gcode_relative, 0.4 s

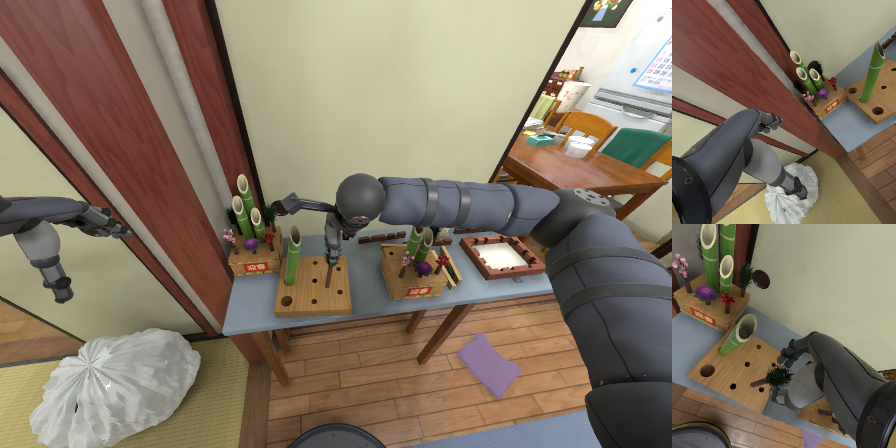R 493 -1 205, -11 10 -99, 99 3 -11, 38, tips 16 19 124, 24 71 125, 7 73 125, -10 41 59, -22 41 53. L 377 361 331, 0 0 -100, -100 0 0, 96, tips 15 12 123, 21 -106 124, 4 -106 125, -13 -107 122, -28 -104 102. Camera 144 12 601, 74 -5 -67, -5 -100 1

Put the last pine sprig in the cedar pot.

T1 G91 G1 X42.7 Y-89.9 Z26.7 A-2.8 B-3.3 C3.3 S22.4
T2 G91 G1 X-0.4 Y-0.3 Z0.2
